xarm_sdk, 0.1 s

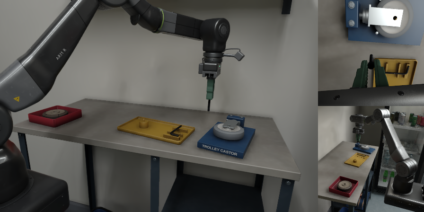R 581 -413 141, 0 0 -100, -100 -2 0, 12. Base. Camera -221 -540 324, 89 36 -27, 38 -92 2
arm.set_servo_cartesian([581.0, -413.3, 140.7, -180.0, 0.2, -89.1])
arm.set_gripper_position(90)
base.move(0.0, 0.0, 0.0)

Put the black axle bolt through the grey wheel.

arm.set_servo_cartesian([552.7, -449.5, 143.1, -179.9, -0.1, -73.6])
arm.set_gripper_position(69)
base.move(-0.1, 0.0, 0.0)
